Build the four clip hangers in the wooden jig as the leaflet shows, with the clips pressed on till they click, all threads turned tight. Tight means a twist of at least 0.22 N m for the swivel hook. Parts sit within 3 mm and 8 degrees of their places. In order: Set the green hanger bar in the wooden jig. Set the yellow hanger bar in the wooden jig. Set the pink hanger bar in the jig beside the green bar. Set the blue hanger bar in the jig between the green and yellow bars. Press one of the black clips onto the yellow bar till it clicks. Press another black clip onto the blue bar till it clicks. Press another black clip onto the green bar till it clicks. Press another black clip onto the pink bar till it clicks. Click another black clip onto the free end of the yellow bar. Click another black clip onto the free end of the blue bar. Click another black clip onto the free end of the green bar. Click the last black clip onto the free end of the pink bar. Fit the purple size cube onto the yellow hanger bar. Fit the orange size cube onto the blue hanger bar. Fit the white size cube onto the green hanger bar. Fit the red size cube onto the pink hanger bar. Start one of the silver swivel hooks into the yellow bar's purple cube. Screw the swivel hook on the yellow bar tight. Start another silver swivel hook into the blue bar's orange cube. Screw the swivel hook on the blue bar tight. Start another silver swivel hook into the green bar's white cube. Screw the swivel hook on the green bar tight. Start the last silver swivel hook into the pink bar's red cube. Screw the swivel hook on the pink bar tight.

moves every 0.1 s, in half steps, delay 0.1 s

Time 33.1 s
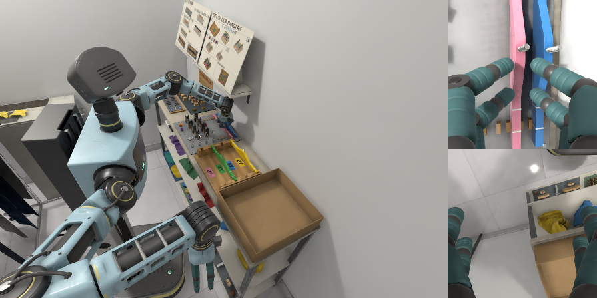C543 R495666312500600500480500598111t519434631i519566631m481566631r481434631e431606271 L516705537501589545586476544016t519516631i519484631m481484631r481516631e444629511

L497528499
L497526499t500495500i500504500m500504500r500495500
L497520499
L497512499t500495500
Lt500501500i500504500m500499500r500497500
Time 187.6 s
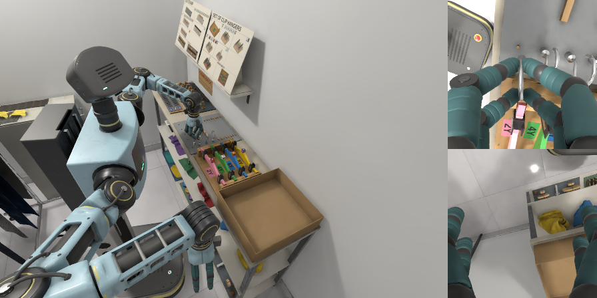C543 R495666312500600500480500598111t519434631i519566631m481566631r481434631e431606270 L476692489500600500570500572000t518506631i519491631m481492630r481507631e407630520

L605458460499388498500e616498494
L609460458501384497500
L610460458501386497500
L610460456499396498500
L610462456499430498500
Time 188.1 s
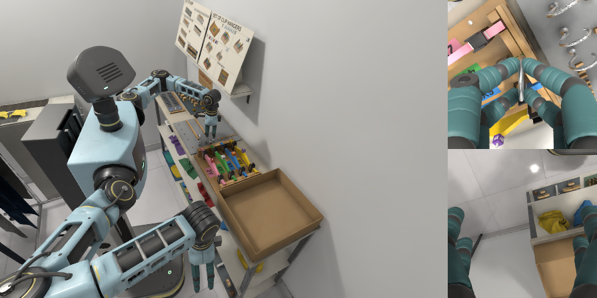C543 R495666312500600500480500598111t519434631i519566631m481566631r481434631e431606270 L499684481500600500498500600000t518506631i519491631m481492630r481507631e428630517

L610462458501466497500
L610462458501490497500
L610462458
L607464459
L601466462
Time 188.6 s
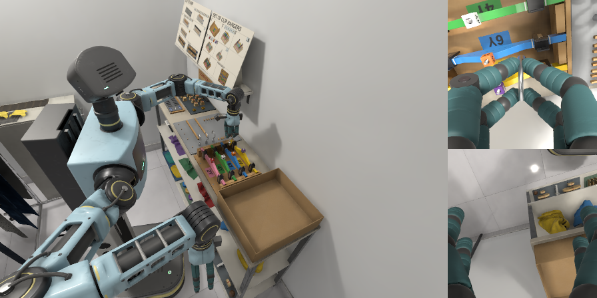C543 R495666312500600500480500598111t519434631i519566631m481566631r481434631e431606270 L527675471500600500475500597000t518506631i519491631m481492630r481507631e457627502

L585476469
L566488476
L541506488
L518518496
hold
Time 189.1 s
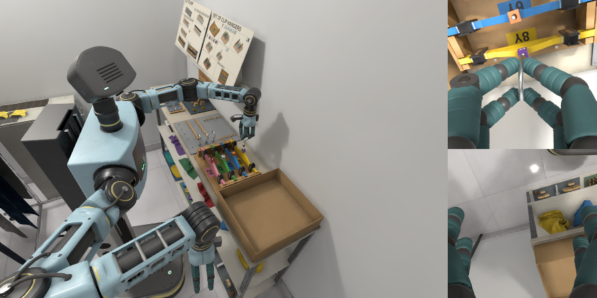C543 R495666312500600500480500598111t519434631i519566631m481566631r481434631e431606271 L541673466500600500475500597000t518506631i519491631m481492630r481507631e467625490

L499508503
hold
L498500501499500498500
hold
hold
hold
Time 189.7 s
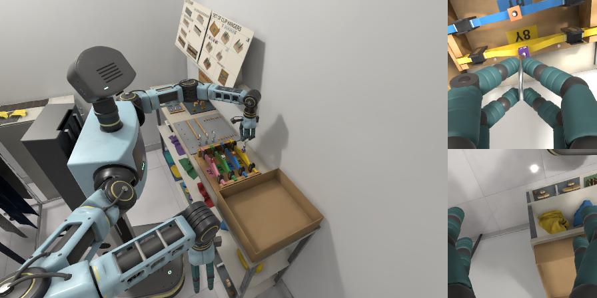C543 R495666312500600500480500598111t519434631i519566631m481566631r481434631e431606271 L541674466501600500476500597000t518506631i519491631m481492630r481507631e468626489

hold
L497498503
L495498504
hold
hold
hold
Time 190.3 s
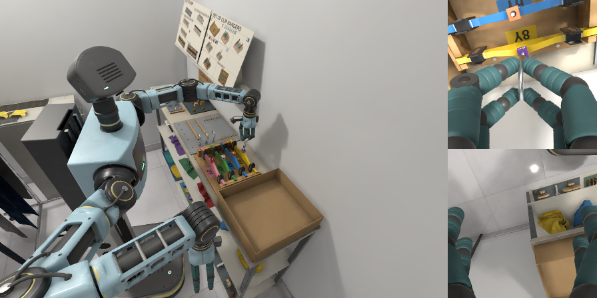C543 R495666312500600500480500598111t519434631i519566631m481566631r481434631e431606271 L541674466501600500476500597000t518506631i519491631m481492630r481507631e467626490

L496504502499502503500
L497510503500502504500
L497512503
L499510503
L498508501t500488494i500521489
L496508502
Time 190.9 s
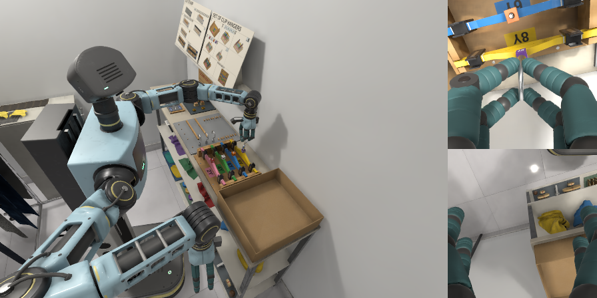C543 R495666312500600500480500598111t519434631i519566631m481566631r481434631e431606271 L541676466499600500476500597000t518506631i519491631m481492630r481507631e468627489

L496506502
hold
hold
hold
L498502501499546498500
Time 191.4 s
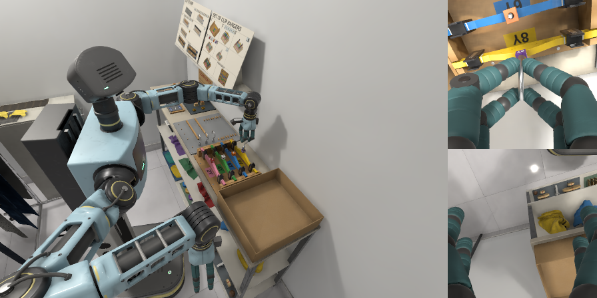C543 R495666312500600500480500598111t519434631i519566631m481566631r481434631e431606271 L541677467499600500476500597000t518506631i519491631m481492630r481507631e468628489

L498504501499590498500
L498504501500622500500
L498502501500628500500
L498500501500630500500
L498500501499630498500
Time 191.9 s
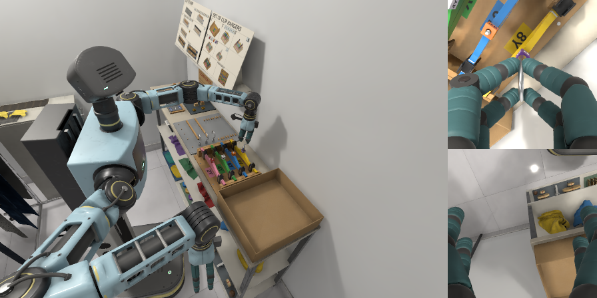C543 R495666312500600500480500598111t519434631i519566631m481566631r481434631e431606271 L541678466499600500557500582000t518506631i519491631m481492630r481507631e468628489

L498500501499630498500
L498500501500630500500
L498500501500628500500
L498500501500628500500
L498500501499630498500
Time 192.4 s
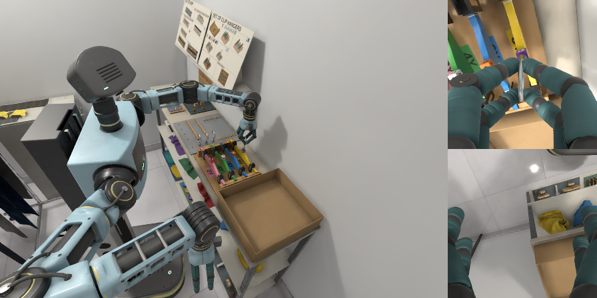C543 R495666312500600500480500598111t519434631i519566631m481566631r481434631e431606271 L541678466500600500600500496000t518506631i519491631m481492630r481507631e468628489

L498500501499630498500
L496500502500630500500
L496500502500630500500
L496500502500630500500
L496500502498630501500
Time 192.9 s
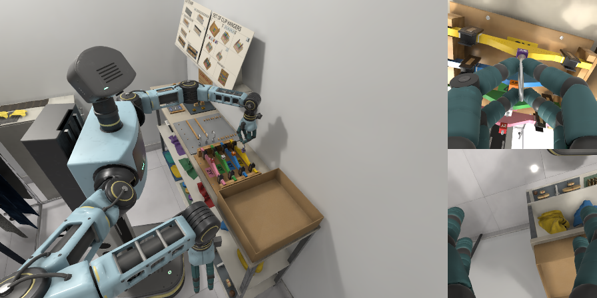C543 R495666312500600500480500598111t519434631i519566631m481566631r481434631e431606271 L541678466500600501549500413000t518506631i519491631m481492630r481507631e468628489

L496500502498630501500
L496500502500630500500
L496500502500630500500
L496500502500630500500
L499500503500628500500
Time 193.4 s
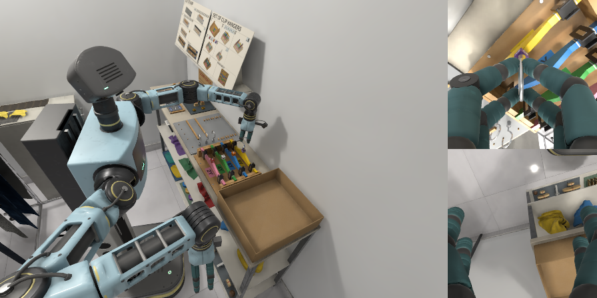C543 R495666312500600500480500598111t519434631i519566631m481566631r481434631e431606271 L541678466500600500461500408000t518506631i519491631m481492630r481507631e468628489

L499500503500628500500
L498500501500630500500
L498500501500622500500t501491496i499516492m499514493r499487493
L498494501500578500500t500497499i500506498m500505498r500496498
L498486501500526500500t500501500i500499500m500499500r500501500
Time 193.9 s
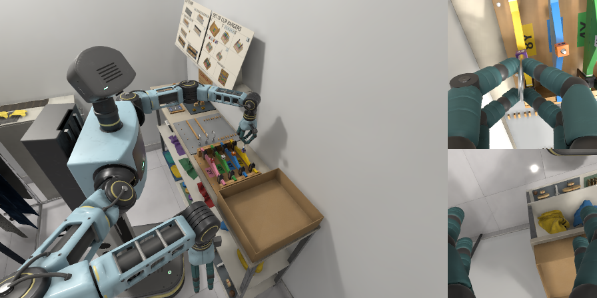C543 R495666312500600500480500598111t519434631i519566631m481566631r481434631e431606271 L541678466500600500401500484000t519506631i519490631m481492630r481508631e468628489

L498478501500490500500t500503500i500497500m500497500r500503500
L496472500500470500500t500505500i500495500m500495500r500504500
L496468500500438500500t500508500i500494500m500493500r500506500
L496470502500404500500i500497500
L498480501500380500500t500504500m500498501r500503500
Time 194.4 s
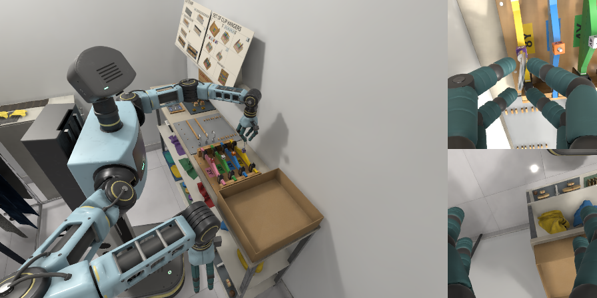C543 R495666312500600500480500598111t519434631i519566631m481566631r481434631e431606271 L541672466500600500411500453014t518514631i519484631m481485631r481514631e468625489

L498490501500370500500t500501500e502492495
L498496501500366500500m500501500e499492498
L496498502500366500500
L496498502500366500500
L496500502500366500500
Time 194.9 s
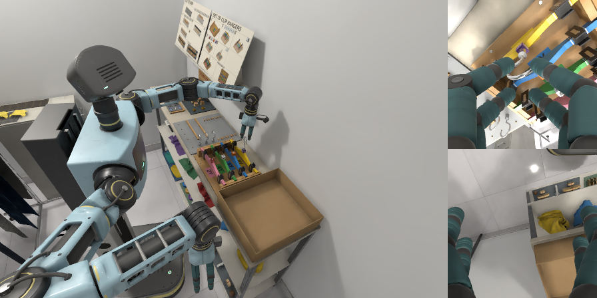C543 R495666312500600500480500598111t519434631i519566631m481566631r481434631e431605270 L541671466500600500484500401015t518516631i519484631m481485631r481515631e468624489

L498498501500366500500
L498500501500366500500
L498500501500366500500
L496500502500366500500
L496498502500366500500
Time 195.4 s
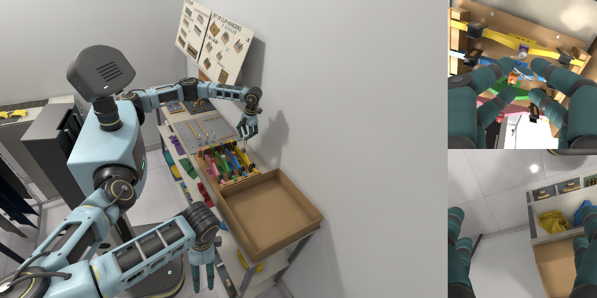C543 R495666312500600500480500598111t519434631i519566631m481566631r481434631e431605271 L541671466500600500578500437015t518515631i519484631m481485631r481515631e468624488

L496498502500366500500
L498500501500366500500
L498500501500366500500
L498500501500366500500
L496498500500366500500
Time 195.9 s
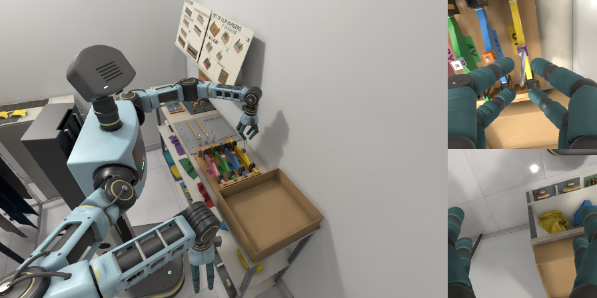C543 R495666312500600500480500598111t519434631i519566631m481566631r481434631e431605271 L541671466500600500593500536015t518515631i519484631m481485631r481515631e468625489

L496500500500366500500
L496504502500366500500e503492497
L498516501500370500500
L499528503500382500500
L498536501500434500500
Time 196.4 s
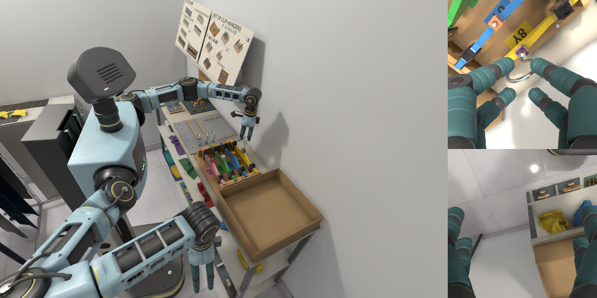C543 R495666312500600500480500598111t519434631i519566631m481566631r481434631e431606271 L541673466500600500517500598015t518515631i519484631m481485631r481515631e468624489

L496536502500488500500
L496524502500514500500
hold
hold
hold
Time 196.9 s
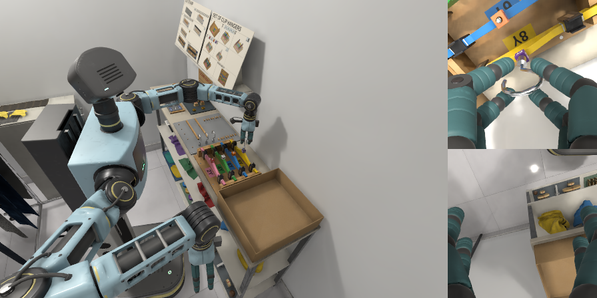C543 R495666312500600500480500598111t519434631i519566631m481566631r481434631e431607271 L541679466500600500505500600015t518515631i519484631m481485631r481515631e468627489

L498500501500546500500
L498500501500592500500
L498500501500624500500
L496498502500632500500
L496498502500634500500
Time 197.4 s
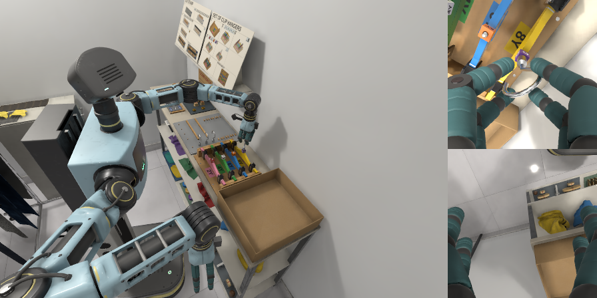C543 R495666312500600500480500598111t519434631i519566631m481566631r481434631e431607271 L541679466500600500564500577015t518515631i519484631m481485631r481515631e468627489

L496500502500634500500
L498500501500634500500
L498500501500634500500
L496498502500632500500t500499500
L496498502500632500500m500499501
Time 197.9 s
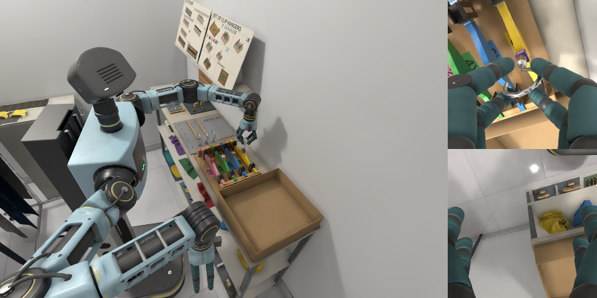C543 R495666312500600500480500598111t519434631i519566631m481566631r481434631e431607271 L541679466500600500599500483015t519515631i519484631m481485631r481515631e468627489

L496498502500632500500
L498500501500634500500
L498500501500634500500t500500499
L496500502500634500500
L496498502500634500500
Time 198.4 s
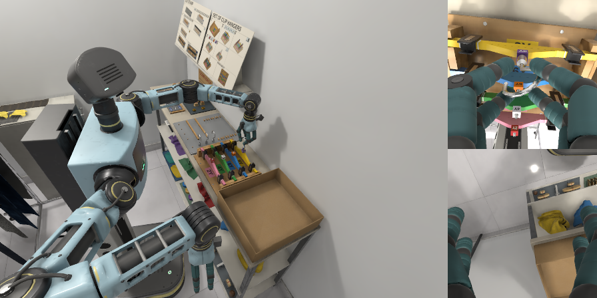C543 R495666312500600500480500598111t519434631i519566631m481566631r481434631e431607271 L541679466500600500545500411014t519515631i519484631m481485631r481515631e468627489

L496498502498632501500
L498498501498632501500m500499500
L498500501500634500500t500501501
L498500501499634498500
L496498502500634500500
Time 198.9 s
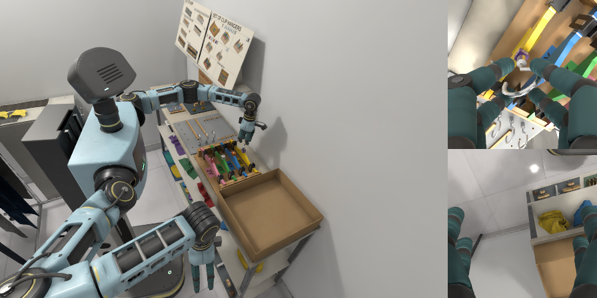C543 R495666312500600500480500598111t519434631i519566631m481566631r481434631e431607271 L541679466500600500437500422015t519515631i519484631m481485631r481515631e468628489

L496498502500632500500
L498496501500620500500
L498484501500554500500
L498470501500478500500
L498462501500414500500
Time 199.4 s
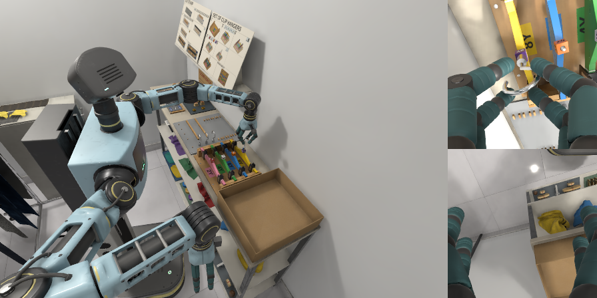C543 R495666312500600500480500598111t519434631i519566631m481566631r481434631e431607271 L541676466500600500404500473015t519516631i519484631m481484631r481515631e468627489

L498462501500382500500
L496474502500368500500m500501500
L496486502500364500500
L496496502499362498500e502490499
Re504496500 L498498501499362498500
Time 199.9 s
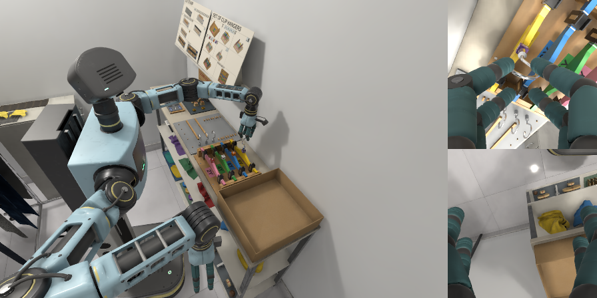C543 R495666312500600500480500598111t519434631i519566631m481566631r481434631e431607271 L541671466500600500470500405015t519516631i519484631m481485631r481515631e468624488

L498498501500360500500
L496498502500360500500
L496500502500362500500
L496500502500362500500
L498498501500362500500
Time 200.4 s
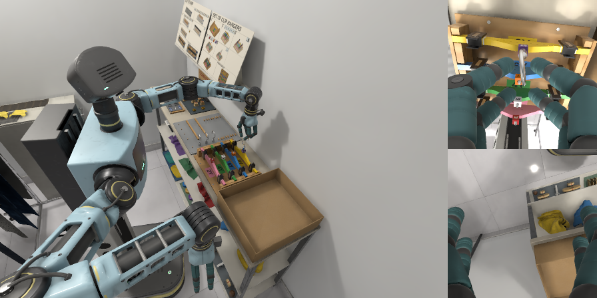C543 R495666312500600500480500598111t519434631i519566631m481566631r481434631e431606271 L541671466500600500562500422015t519516631i519484631m481485631r481515631e468623489

L498498501500360500500
L497498499500362500500
L496500500500362500500
L496500502500362500500
L496500502500360500500
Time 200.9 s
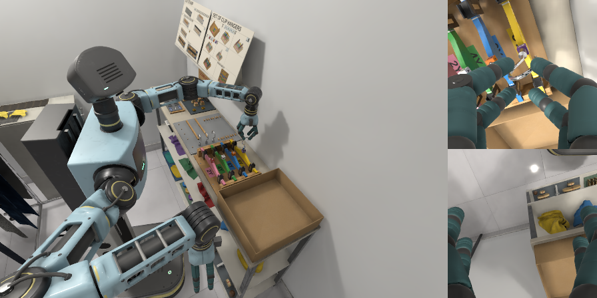C543 R495666312500600500480500598111t519434631i519566631m481566631r481434631e431606271 L541671466500600500598500518015t519516631i519484631m481485631r481515631e468623489

L498498501500360500500
L498498501500362500500
L498498501500362500500
L496500502500362500500
L496500502500360500500
